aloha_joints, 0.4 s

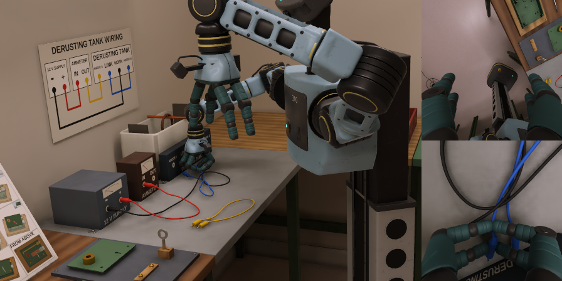R joints 101 103 -120 101 84 -71 -24, 324 -542 8, 0 0 -100, 92 39 0, 0, tips 19 -5 109, 19 7 109, -19 12 108, -19 -12 108. L joints 169 63 -134 99 -56 115 -35, 362 358 408, 0 0 -100, 43 -90 0, 112, tips 19 66 131, 19 -66 131, -19 -66 131, -19 66 131. Torso joints 683. Base. Camera 506 1359 664, -12 -96 -27, -99 14 -7
[2.949, 1.108, -2.341, 1.721, -0.977, 2.013, -0.609, 1.00, 0.019, 0.066, 0.131, 0.019, -0.066, 0.131, -0.019, -0.066, 0.131, -0.019, 0.066, 0.131, 1.759, 1.800, -2.094, 1.757, 1.458, -1.241, -0.415, 0.00, 0.019, -0.005, 0.109, 0.019, 0.007, 0.109, -0.019, 0.012, 0.108, -0.019, -0.012, 0.108, 0.683, 0.000, 0.000, 0.000]

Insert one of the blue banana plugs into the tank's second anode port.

[2.949, 1.111, -2.342, 1.726, -0.979, 2.011, -0.607, 1.00, 0.019, 0.066, 0.131, 0.019, -0.066, 0.131, -0.019, -0.066, 0.131, -0.019, 0.066, 0.131, 1.810, 1.990, -1.949, 1.788, 1.440, -1.431, -0.725, 0.00, 0.019, 0.000, 0.105, 0.019, 0.000, 0.104, -0.019, 0.007, 0.105, -0.019, -0.006, 0.105, 0.684, 0.000, 0.000, 0.000]
